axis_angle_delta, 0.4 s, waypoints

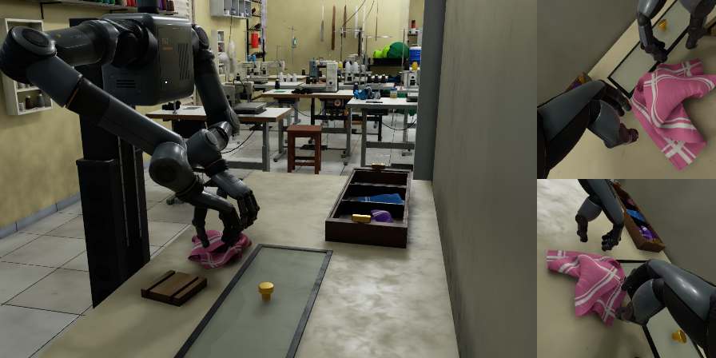R 379 -369 63, 0 1 -100, 73 68 1, 32, tips 17 23 124, 26 71 125, 6 71 125, -15 71 121. L 367 -206 45, 2 1 -100, -96 27 -1, 36, tips 17 -21 123, 26 -73 124, 6 -73 124, -15 -73 121. Base. Camera 792 -1398 501, -26 93 -26, 96 27 -1

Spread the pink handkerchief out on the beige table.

right position: 0.0 0.0 -4.4; rotation: -0.71 0.01 -0.71 0.7; thumb: 0.0 0.1 0.0; index: 0.0 0.0 0.0; middle: 0.0 -0.1 0.0; ring: 0.0 0.0 0.0
left position: 0.3 -2.3 -2.4; rotation: 0.21 0.98 0.05 0.3; gripper: 3.6; thumb: 0.0 0.0 0.0; index: 0.0 0.0 0.0; middle: 0.0 0.0 0.0; ring: 0.0 0.0 0.0
base: 0.0 0.0 0.0
